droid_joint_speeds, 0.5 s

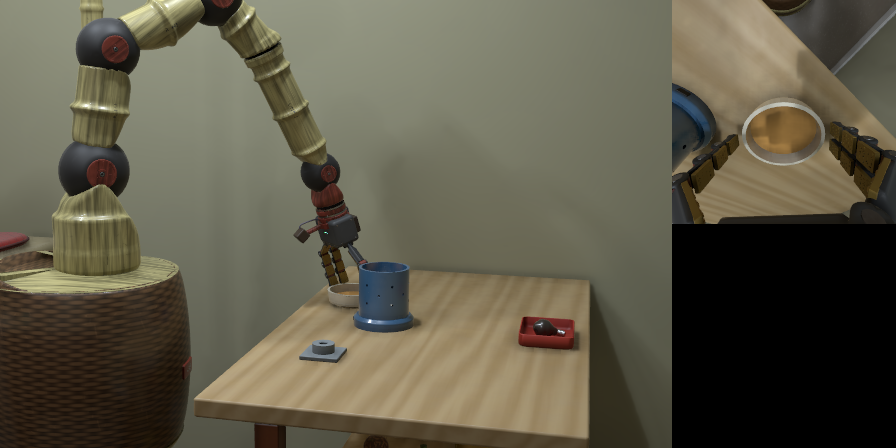R joints -32 8 45 99 -1 10 1, 500 293 906, 25 16 -95, -53 85 0, 132. Torso joints 267. Camera 635 -1709 1404, -9 98 -17, 100 9 0

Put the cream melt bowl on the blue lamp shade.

[0.00, 0.03, 0.01, -0.02, 0.03, -0.02, -0.03, 0.17, 0.000]
